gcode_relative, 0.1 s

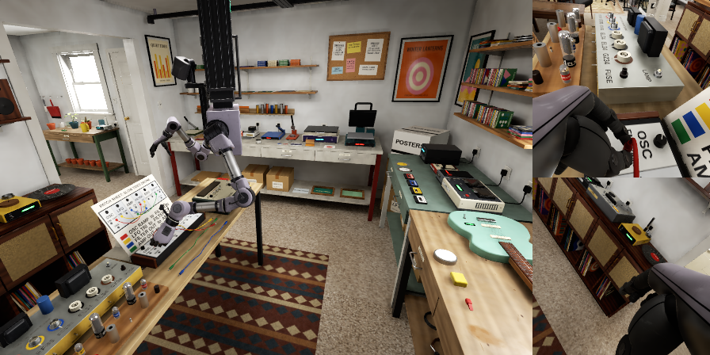R 459 -221 1172, 0 0 -100, 100 0 0, 96, tips 15 -12 123, 26 105 124, 5 106 125, -16 106 122, -40 102 103. L 376 412 909, 53 -35 -77, -29 -93 22, 0, tips 13 -39 124, 21 -56 125, 5 -45 63, -12 -43 56, -28 -40 51. Base. Camera -82 1519 1678, -9 -92 -38, -99 11 -3

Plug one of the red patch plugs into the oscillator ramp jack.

T2 G91 G1 X0.7 Y-0.6 Z-2.4 A1.6 B1.4 C0.5 S0.3
